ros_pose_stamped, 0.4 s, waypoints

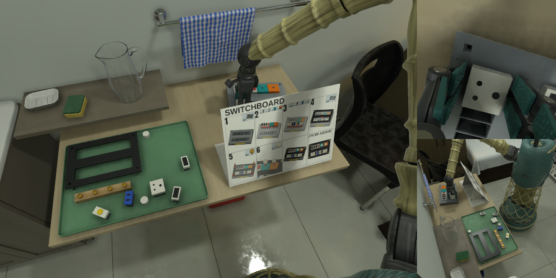R 636 -602 62, 0 1 -100, 60 -80 -1, 57. Base. Camera 367 64 800, 31 -47 -82, -83 -55 0
pose: {position: {x: 0.6357, y: -0.6020, z: 0.0620}, orientation: {x: -0.949, y: -0.314, z: 0.000, w: 0.005}}
gripper: {position: 0.0574}
base: {forward: 0.0000, left: 0.0000, turn_left: 0.000}

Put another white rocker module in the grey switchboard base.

pose: {position: {x: 0.6393, y: -0.5918, z: 0.0801}, orientation: {x: -0.950, y: -0.313, z: 0.000, w: 0.004}}
